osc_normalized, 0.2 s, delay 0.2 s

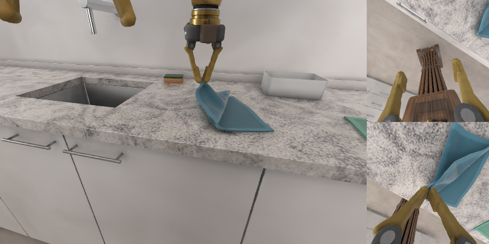R 529 -322 1102, 0 0 -100, -39 -92 1, 2. L 427 -59 1225, 0 0 -100, 0 -100 0, 100. Camera 170 -47 1206, 76 -46 -47, -52 -86 1

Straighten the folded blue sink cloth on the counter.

[-0.177, -0.130, 0.002, 0.000, 0.000, 0.000, 0.99, 0.000, 0.000, 0.000, 0.000, 0.000, 0.000, -1.00]
